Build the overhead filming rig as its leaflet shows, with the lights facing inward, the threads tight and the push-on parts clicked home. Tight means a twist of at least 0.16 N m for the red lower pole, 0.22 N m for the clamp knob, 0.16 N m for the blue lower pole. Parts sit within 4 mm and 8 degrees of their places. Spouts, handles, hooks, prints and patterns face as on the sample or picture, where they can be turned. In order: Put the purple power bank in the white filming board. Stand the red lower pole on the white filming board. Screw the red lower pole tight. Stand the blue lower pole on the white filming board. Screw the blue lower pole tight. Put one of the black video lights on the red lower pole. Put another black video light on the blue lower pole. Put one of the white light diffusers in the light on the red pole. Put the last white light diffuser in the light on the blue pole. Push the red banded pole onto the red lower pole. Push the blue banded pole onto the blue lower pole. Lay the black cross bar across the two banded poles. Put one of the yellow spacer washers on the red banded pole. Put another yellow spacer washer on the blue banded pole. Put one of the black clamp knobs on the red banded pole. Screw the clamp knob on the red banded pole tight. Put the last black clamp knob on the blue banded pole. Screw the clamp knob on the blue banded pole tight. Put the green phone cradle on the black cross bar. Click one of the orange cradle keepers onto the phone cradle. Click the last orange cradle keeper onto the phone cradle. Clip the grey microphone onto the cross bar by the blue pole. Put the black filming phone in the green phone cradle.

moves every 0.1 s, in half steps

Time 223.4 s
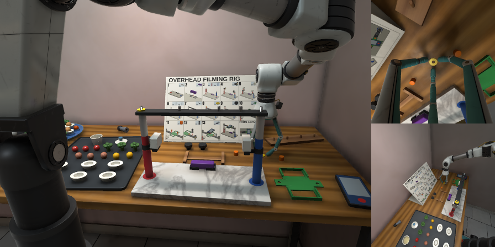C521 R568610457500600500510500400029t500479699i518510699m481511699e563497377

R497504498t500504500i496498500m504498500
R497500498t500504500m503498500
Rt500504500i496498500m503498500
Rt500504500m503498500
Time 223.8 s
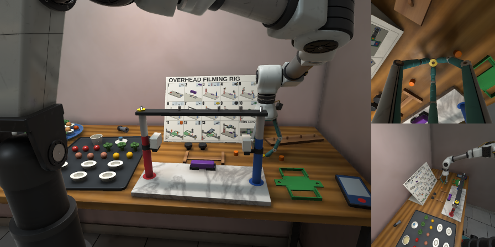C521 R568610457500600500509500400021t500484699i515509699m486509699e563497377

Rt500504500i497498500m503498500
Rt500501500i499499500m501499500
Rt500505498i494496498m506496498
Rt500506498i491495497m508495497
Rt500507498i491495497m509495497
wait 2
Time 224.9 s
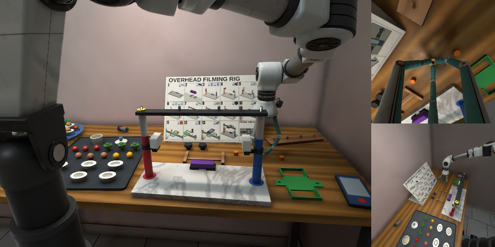C521 R568608457500600500510500400011t500489698i511506699m490506698e564495376

R495384494
R494372488
R491366478
R485366469
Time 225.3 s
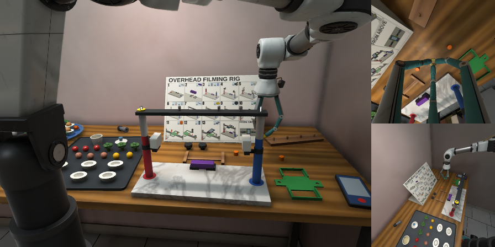C521 R567586456500600500510500400011t500489698i511506698m490506698e567487369

R479370455
R474376441
R469386427
R465394417
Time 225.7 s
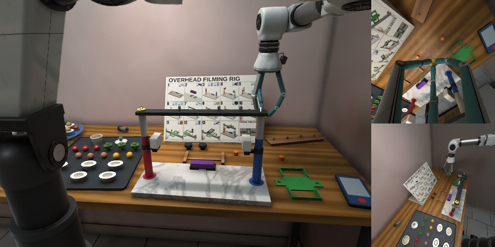C521 R564565447500600501510501400011t500489698i511506698m490506698e569479358

R460406406
R456416398
R454424391
R452428390e489462397
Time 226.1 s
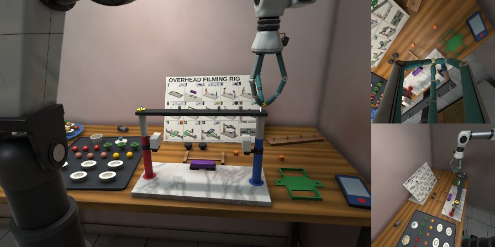C521 R557550431500600501510501400011t500489698i511506698m490506698e569471342

R453432388
R454438394
R463452413
R472468437
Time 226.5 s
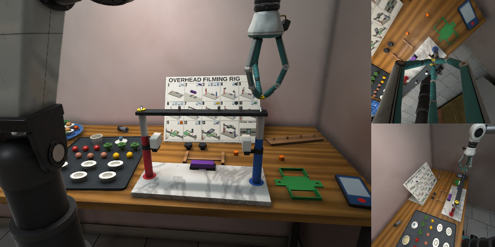C521 R550540413500600501510501400011t500489698i511506698m490506698e566465325

R483484465
hold
R496496495
hold
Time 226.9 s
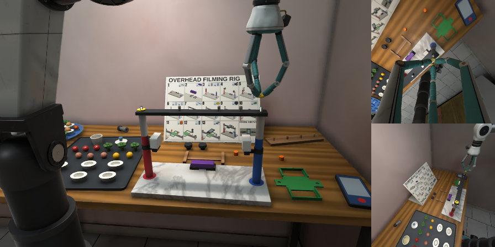C521 R548538408500600500510500400011t500489698i511506698m490506698e564464321

hold
R500508503
R504520505
R507532508
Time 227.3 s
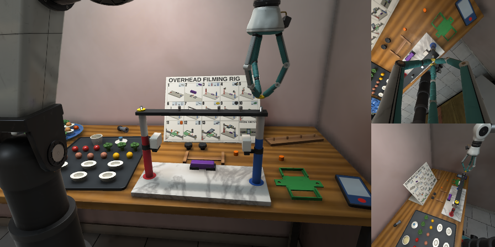C521 R548539409500600500510500400011t500489698i511506698m490506698e565464322

R507536508
R505532504
R500526500
R498514499
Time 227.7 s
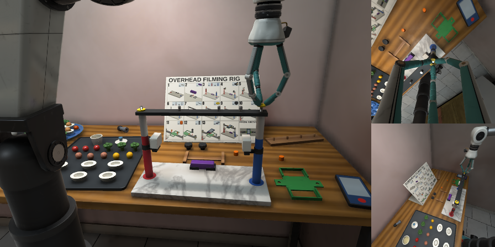C521 R550545410500600500510500400011t500489698i511506698m490506698e565464323

hold
hold
hold
R497504498
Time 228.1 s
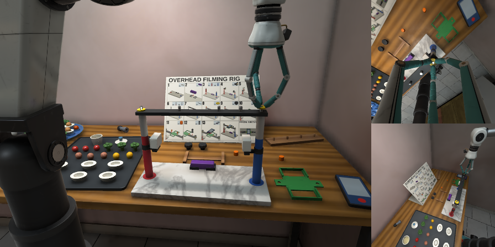C521 R550546410500600500510500400011t500489698i511506698m490506698e565464323

R497508498
R497512498
R497510500
R497506500
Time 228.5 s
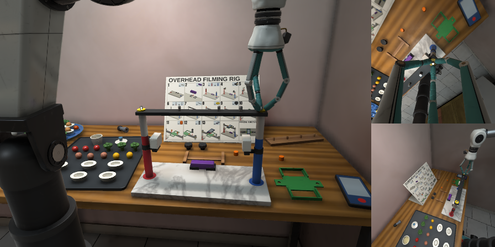C521 R550548410500600500510500400011t500489698i511506698m490506698e565464323

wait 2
Rt500507498m510494496
R498496499t500500499i497498498m503498498
R497482500t500486501i510505501m490506501
R495468504500498500500t500477501i519511501m481511501
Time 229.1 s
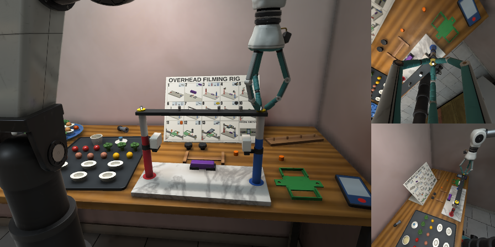C521 R550547410500600500510500400025t500480699i516509698m485509698e565464323

R491460523500490500500t500480502i519511502m481511502
R481462549500478500500
R474474585500462500500t500497500
R465488611500450500500
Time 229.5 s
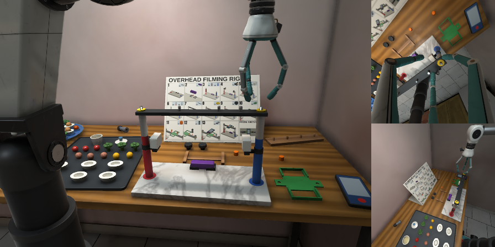C521 R547542419499600500524500403057t500465700i531517700m470518700e567466331

R457502625500442500500
R450510627501438498500
R443518624501436498500
R437526618501434498500e491538630
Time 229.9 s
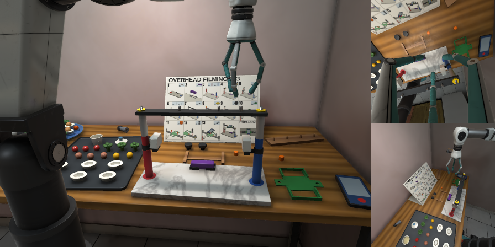C521 R539544441500600499557500418058t500464699i531518700m470518700e570475355

R431538610501434498500
R425548601501434498500
R418560591503434500500
R413568580502434501500
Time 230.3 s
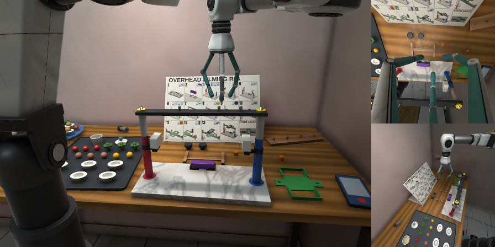C521 R527553459500600499585500447058t500464699i531518700m470518700e566482377

R410576568502436501500
R410584558502438501500
R412590552503440500500
R414594548503440500500
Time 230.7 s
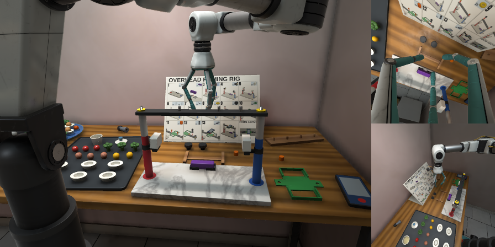C521 R512568470500600499598500481058t500464699i531518700m470518700e559489392

R419602542501438498500
R427606538500438500500
R439614529502440501500
R453612523502444501500
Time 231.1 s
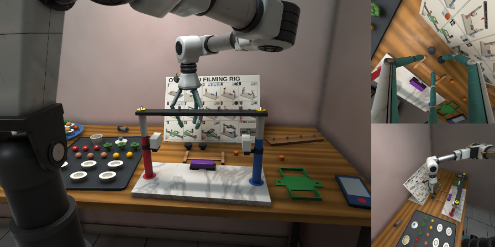C521 R501587476500600499599500517058t500464699i531518700m470518700e550498403

R469596512502456501500
R482568507503468500500
R492538501503482500500
hold
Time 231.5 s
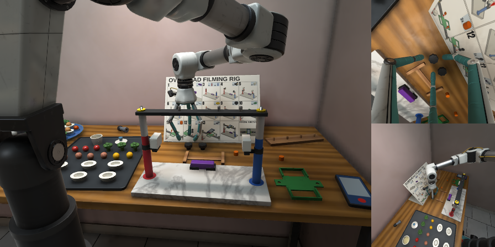C521 R498599478500600499594500535058t500464699i531518700m470518700e546504406

hold
hold
hold
R500508497t500505500i495498500m504497500
R500520497
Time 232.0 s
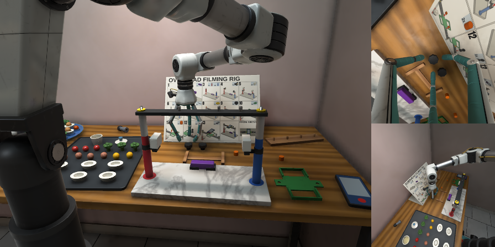C521 R498600478500600500594500535052t500467699i528517700m472516700e546504406

R500534497t500505500i495497500m505498500
R498538499t500505500i496497500m505498500
R498534499t500505500i496497500m505498500
R498526499t500505500i496497500m504497500
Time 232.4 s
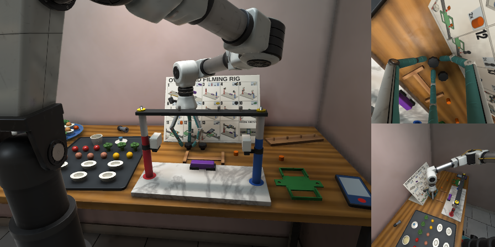C521 R498606478500600500594500535039t500474699i523513700m478513700e545507406

R500514497t500505500i495497500m504497500
Rt500505500i495498500m504497500
R498500499t500505500i495498500m504498500
Rt500501500i499499500m501499500
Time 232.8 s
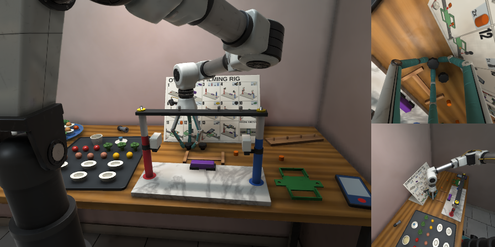C521 R498608478500600500594500535031t500479700i519511700m481511700e544508406

Rt500504499i494495498m507496498
Rt500508497i488492495m512493495
Rt500511497i485492495m515492495
Ri486492495m514492495
Rt500510497
hold
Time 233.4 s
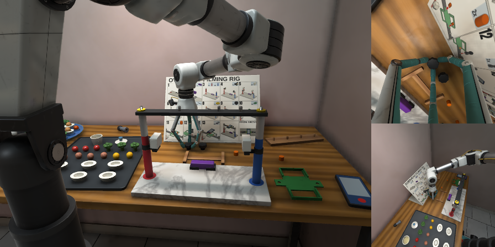C521 R498608478500600500594500535028t500479699i518510699m482510699e544508406

Rm513492496
hold
R498490499
R498476499
R495452494500488500500
R491428486500468500500e521462495
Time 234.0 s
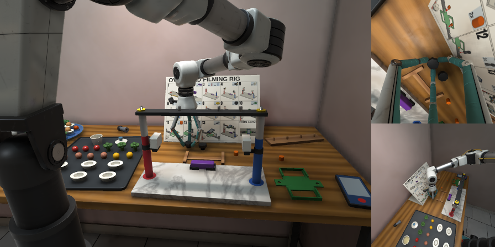C521 R498605478500600500593500536028t500480699i518510699m482510699e545506406

R481408471500446500500
R469398452500428500500
R460396433498418499500
R453396423498414499500
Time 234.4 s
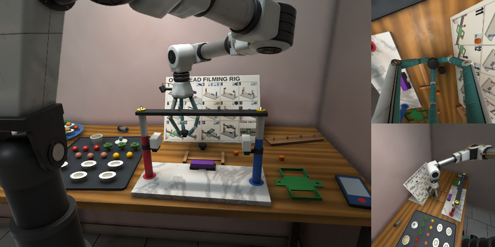C521 R494589471500600501573500568028t500480699i518510699m482510699e550498404

R451398419498412499500
R449400417498412499500
R448402416497412500500
R449404415497414500500
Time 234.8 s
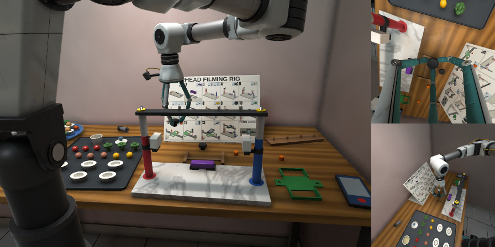C521 R486572458500600501530499596028t500480699i518510699m482510699e554491401

R448404416497414500500
R446404415498414499500
R446404415498414499500
R447404413498414499500
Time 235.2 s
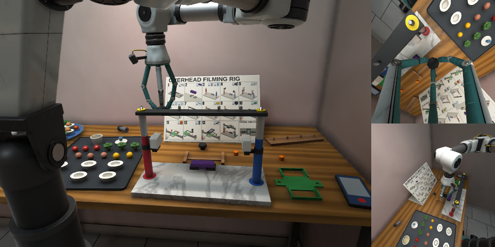C521 R477556444500600501479499598028t500480699i518510699m482510699e554485402

R449406415497414500500e498456513
R449408417497416500500e494458518
R455420427498426499500
R463440443498442499500
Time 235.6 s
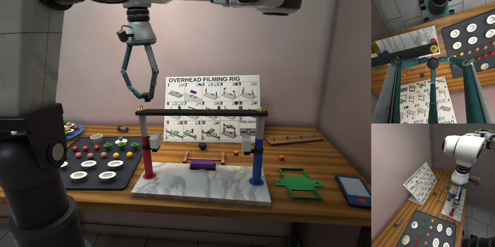C521 R469542431500600500439500579028t500480699i518510699m482510699e552478406

R474464461498462499500
R487482480
R494492491499492502500
hold
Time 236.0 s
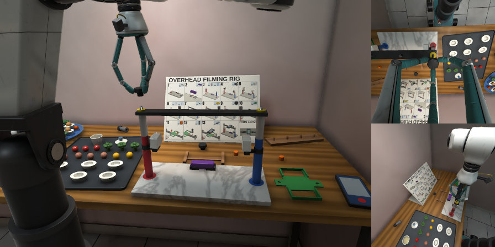C521 R466536425500600500423500564028t500480699i518510699m482510699e551476409

hold
hold
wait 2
R497500498
hold
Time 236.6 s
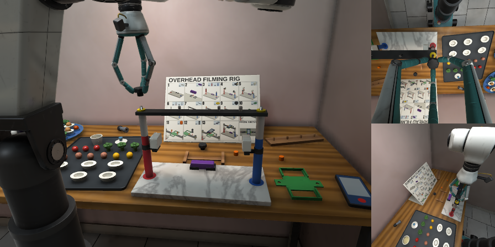C521 R466536425500600500423500564028t500480699i518510699m482510699e551476408

hold
hold
R496510495
R497522490501500498500
R497534488
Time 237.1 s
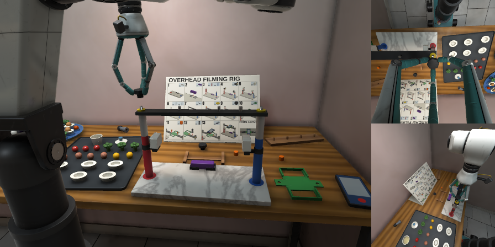C521 R466537425500600500423500564028t500480699i518510699m482510699e551477408

R497538488
R496534492
R496526495
R497516498
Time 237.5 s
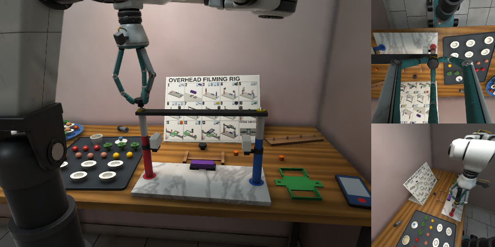C521 R466544424500600500423500564028t500480699i518510699m482510699e551481408

hold
hold
hold
R498500499500524500500t500512496i485490494m516490494
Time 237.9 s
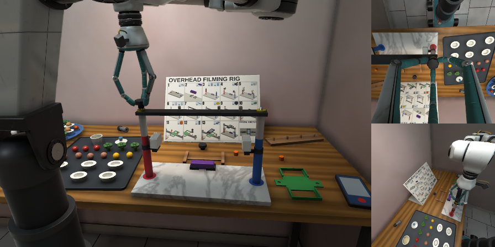C521 R466545423500600501423500564028t500479699i517510699m482510699e551481408

R498500499500550500500i484489494m517490494
R497500498500584500500t500513496
R497500498500610500500e502498494
R497500498500626500500i483490494m516489494
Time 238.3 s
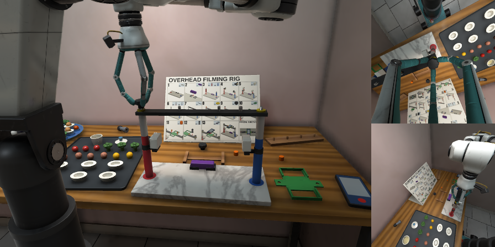C521 R466545424500600500463500593028t500480698i518509699m483510699e551481408

R497500498500632500500
R497500498500634500500
R497500498500634500500
R497500498500634500500e507500490
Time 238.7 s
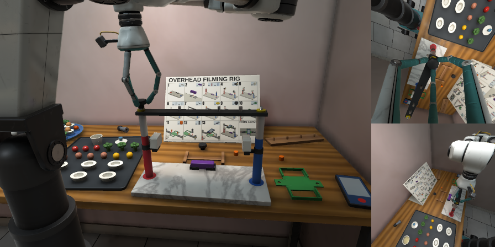C521 R466545424501600500538500592028t500480698i518510699m482510699e551482408

R497500498500634500500
R497500498500634500500
R497500498500634500500
R497500498500634500500
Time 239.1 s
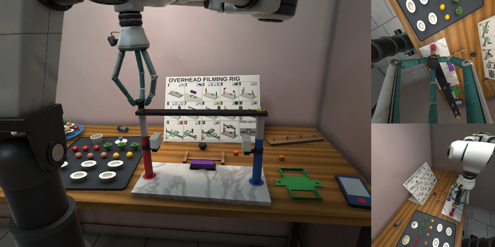C521 R466545424500600500592500539028t500480698i518510699m482510699e551482408

R497500498500636500500
R497500498500636500500e508500489
R497500498501636498500
R497500498501634498500
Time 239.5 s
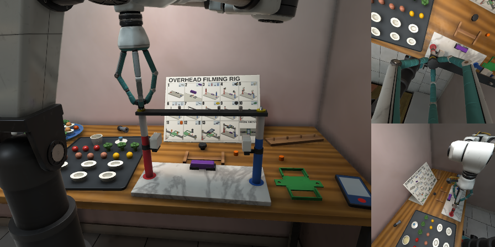C521 R466545424500600500592500462028t500480698i518509699m483510699e551483407

R496500499501634498500
R496500499502634501500
R497500498502634501500i483491494m515488494e507500488
R497500498502634501500
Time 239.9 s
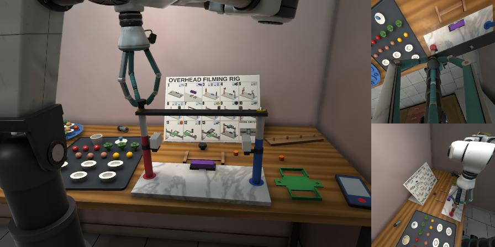C521 R466545424500600500539500408028t500480698i517510699m482510699e551483407

R497500498500634500500
R497500498500634500500
R497500498500634500500
R497500498500634500500e507500490
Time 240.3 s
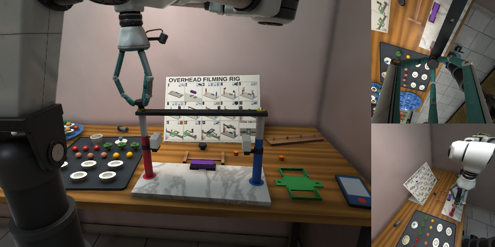C521 R466545423500600500462500407028t500479699i517510699m482510699e551484407

R497500498501634498500
R498500499501634498500
R496500499500632500500
R497500498500618500500
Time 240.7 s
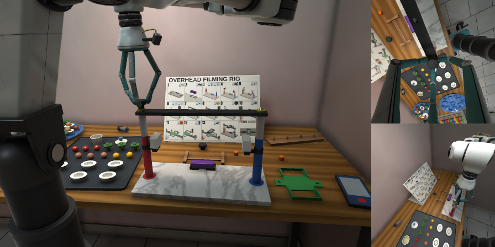C521 R466545423500600500408500460028t500479699i517510699m482510699e551484407

R498500499500596500500
R498500499500562500500
hold
hold
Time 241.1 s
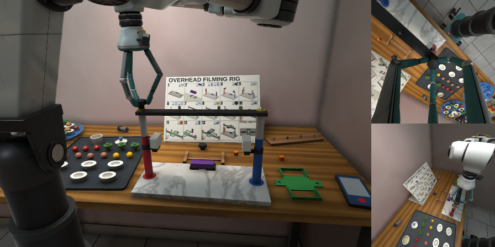C521 R466545423500600500400500494028t500480698i517510699m482510699e551485407

hold
hold
R497500498501494498500t500509498i488493496m512492496
R497500498501484498500t500503499i496497499m504497499
R497500498501458498500t500499500i501500500m499500500
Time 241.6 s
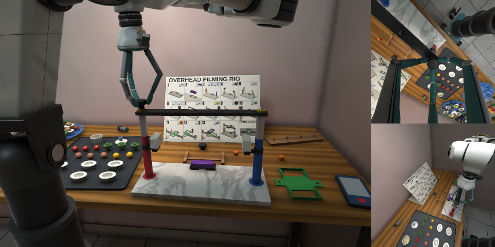C521 R466545423500600500400500491029t500479699i517510699m481510699e551485407

R498500499500430500500t500499500i501500500m499501500e506494489
R498500499498402499500t500499500i502501500m499502500
R498498499498384499500t500498500i502501500m499502500
R497498498498374499500t500497500i503501500m498502500
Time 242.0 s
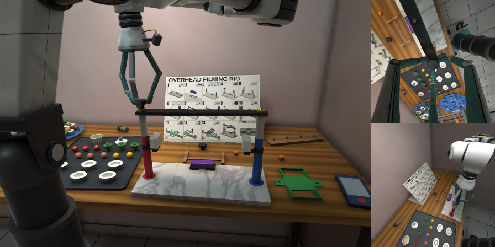C521 R466545423501600500417500445034t500477699i520512699m479511699e551485407

R497498498500370500500t500498500i503501500e507492490
R497498498500368500500t500499500m498501500
R497498498500368500500t500499500m499501500
R496498499500368500500i501501500
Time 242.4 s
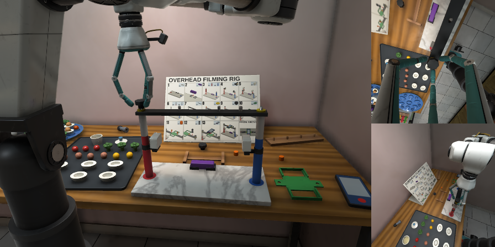C521 R466545423500600500469500405039t500475699i522513699m477513699e551484407

R496498499500368500500
R497498498500368500500e507490490
R497498498500368500500t500499501
R497498498500368500500
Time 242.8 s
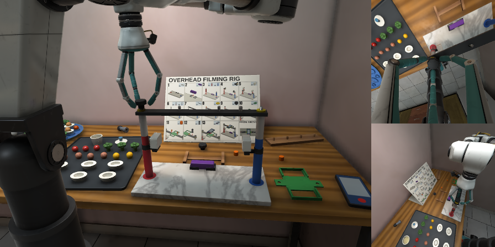C521 R466545423500600500553500415040t500473699i523514699m477513699e551483408

R497498498500368500500
R498498499500368500500
R498498499498368499500
R498498499498368499500
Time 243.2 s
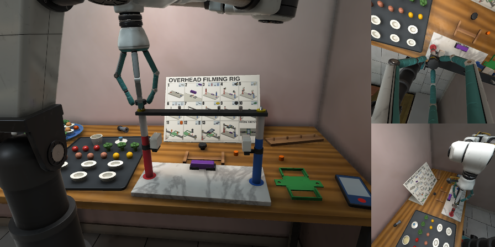C521 R466545424500600500597500477041t500473700i523514699m477513699e551483407

R497498498500368500500e504494491
R497498498500366500500
R497498498500366500500
R497498498500368500500
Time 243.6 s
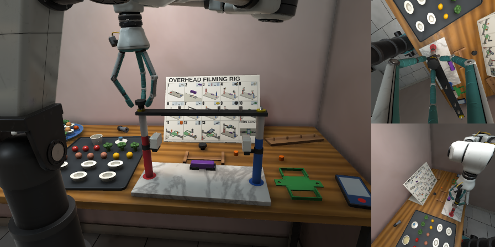C521 R466545423500600500590500543041t500473700i523514699m477513699e551482408

R497498498500368500500
R497498498500368500500e507492490
R497498498500368500500
R498498499498368499500
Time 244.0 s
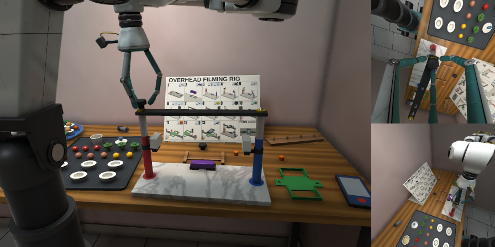C521 R466545423500600500534500594041t500473700i523514699m477513699e551481407

R498498499498368499500
R497498498498368499500
R497498498500370500500
R497498498500386500500e507494490
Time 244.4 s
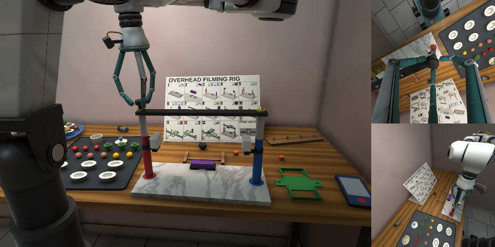C521 R466545424500600500458500591041t500473700i523514699m477513699e551482408

R497498498500406500500
R497498498500440500500
hold
hold
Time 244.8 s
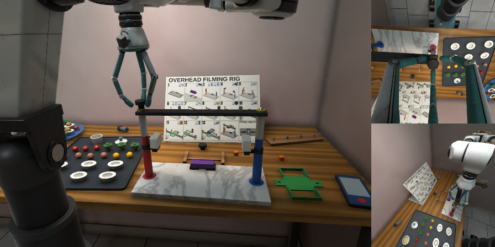C521 R466545423500600500418500558041t500473700i523514699m477513699e551481407

hold
hold
Rt500504500i498499500m502499500
R497498498500504500500t500506500i496498500m504498500
R497498498500508500500t500506500i496498500m504498500
